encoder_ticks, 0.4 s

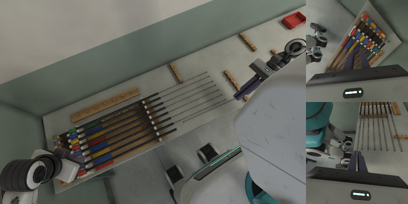R joints 37 100 -57 118 -42 64 -79, 291 -286 89, -5 71 -70, 98 -12 -19, 6. L joints 126 87 -112 117 94 -92 -21, 394 413 169, 20 -2 -98, 76 63 14, 20. Torso joints 269. Base. Camera 201 147 775, 37 -13 -92, -50 -86 -8
2470,3187,1395,3388,1567,2771,1144,6,3486,3040,775,3381,3113,1005,1807,20,269,0,0,2048

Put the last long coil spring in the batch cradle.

2447,3162,1378,3417,1535,2721,1169,0,3486,3041,775,3381,3113,1005,1807,20,269,0,0,2048
